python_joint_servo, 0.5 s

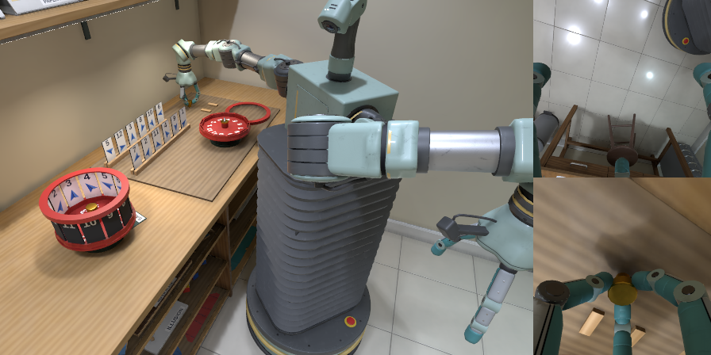R joints 73 84 -89 32 -107 96 -127, 253 -815 46, 0 0 -100, -71 -71 0, 24, tips 0 -19 146, 17 10 146, -18 11 146. L joints 116 22 59 103 -72 -129 2, 165 586 340, 0 0 -100, 0 -100 0, 142, tips 0 82 147, 71 -41 147, -71 -41 147. Torso joints 320. Base. Camera 587 713 759, -36 -71 -61, -90 43 3
right.servo_j([1.281, 1.458, -1.556, 0.550, -1.861, 1.679, -2.222])
right.gripper.move(0.024)
right.move_thumb(0.000, -0.019, 0.146)
right.move_index(0.017, 0.010, 0.146)
right.move_middle(-0.018, 0.011, 0.146)
left.servo_j([2.017, 0.387, 1.036, 1.791, -1.249, -2.258, 0.034])
left.gripper.move(0.142)
left.move_thumb(0.000, 0.082, 0.147)
left.move_index(0.071, -0.041, 0.147)
left.move_middle(-0.071, -0.041, 0.147)
torso.move(0.320)
base.move(0.000, 0.000, 0.000)

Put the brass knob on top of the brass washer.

right.servo_j([1.512, 1.723, -1.366, 1.203, -2.344, 2.109, -2.450])
right.gripper.move(0.009)
right.move_thumb(0.000, -0.005, 0.140)
right.move_index(0.002, 0.002, 0.138)
right.move_middle(-0.001, 0.000, 0.137)
left.servo_j([2.018, 0.388, 1.036, 1.789, -1.250, -2.258, 0.036])
